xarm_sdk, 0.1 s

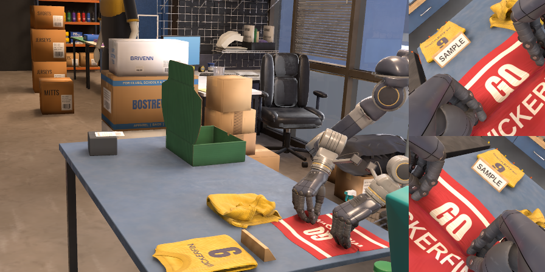R 454 -71 816, -1 13 -99, 97 26 2, 0, tips 15 38 124, 21 50 125, 4 53 124, -12 48 121, -28 49 109. L 458 71 814, -1 -11 -99, -96 26 -2, 0, tips 13 -61 114, 20 -48 123, 4 -50 123, -13 -49 121, -28 -52 109. Base. Camera 1328 1074 1385, -41 -88 -23, -91 41 3
right.set_servo_cartesian([453.6, -71.2, 815.7, 178.7, -7.4, 105.1])
right.set_gripper_position(0)
right.move_thumb(15.1, 38.2, 124.3)
right.move_index(20.5, 50.2, 125.5)
right.move_middle(3.7, 52.7, 124.3)
right.move_ring(-12.2, 47.7, 121.5)
right.move_little(-28.0, 48.8, 108.7)
left.set_servo_cartesian([458.3, 71.3, 814.0, -178.6, -6.4, -105.3])
left.set_gripper_position(0)
left.move_thumb(13.3, -61.3, 114.4)
left.move_index(20.5, -47.9, 122.5)
left.move_middle(3.7, -50.2, 123.3)
left.move_ring(-12.6, -49.2, 121.3)
left.move_little(-27.9, -52.1, 109.3)
base.move(0.0, 0.0, 0.0)

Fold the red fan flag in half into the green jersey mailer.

right.set_servo_cartesian([454.5, -71.4, 815.1, 178.7, -7.3, 105.1])
right.move_thumb(20.4, 77.2, 103.5)
right.move_index(18.5, 28.0, 114.4)
right.move_middle(4.4, 43.2, 119.4)
right.move_ring(-12.1, 47.2, 121.3)
right.move_little(-27.9, 48.8, 108.7)
left.set_servo_cartesian([458.8, 72.0, 813.4, -178.7, -6.5, -105.2])
left.move_thumb(15.3, -44.3, 124.4)
left.move_index(20.9, -50.9, 125.1)
left.move_middle(3.7, -48.2, 125.3)
left.move_ring(-12.1, -46.6, 121.8)
left.move_little(-27.7, -48.9, 109.3)
base.move(-0.1, 0.0, 0.0)
